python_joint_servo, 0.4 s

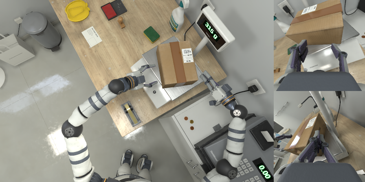R joints 111 37 104 49 -50 -47 -14, 690 -187 197, 67 69 -28, 48 -68 -55, 0. L joints 130 32 79 71 -62 -43 -34, 626 71 184, 58 -60 -55, -81 -49 -32, 75. Torso joints 410. Camera 364 81 1049, 18 5 -98, 27 -96 0
right.servo_j([1.944, 0.637, 1.822, 0.853, -0.874, -0.814, -0.241])
right.gripper.move(0.000)
left.servo_j([2.268, 0.562, 1.385, 1.239, -1.089, -0.746, -0.589])
left.gripper.move(0.075)
torso.move(0.410)

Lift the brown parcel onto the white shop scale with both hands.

right.servo_j([2.000, 0.879, 1.830, 1.184, -0.939, -0.817, -0.049])
right.gripper.move(0.040)
left.servo_j([2.376, 0.711, 1.392, 1.374, -1.058, -0.839, -0.576])
left.gripper.move(0.120)
